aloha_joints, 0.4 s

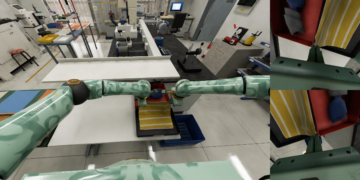R joints 89 50 -120 102 80 -62 -8, 470 -282 146, 25 -3 -97, 97 0 25, 3. L joints 77 -3 -104 71 88 -82 16, 475 -63 146, 25 -1 -97, -97 -1 -25, 3. Torso joints 451. Base. Head -3 48. Camera 112 -4 686, 67 -3 -74, -5 -100 0
[1.342, -0.045, -1.814, 1.236, 1.528, -1.432, 0.273, 0.03, 1.550, 0.865, -2.089, 1.779, 1.397, -1.081, -0.140, 0.03, 0.451, 0.000, 0.000, 0.000, -0.051, 0.836]

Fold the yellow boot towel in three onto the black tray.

[1.343, -0.051, -1.818, 1.223, 1.506, -1.429, 0.274, 0.06, 1.544, 0.865, -2.084, 1.775, 1.364, -1.070, -0.128, 0.05, 0.451, 0.000, 0.000, 0.000, -0.054, 0.838]
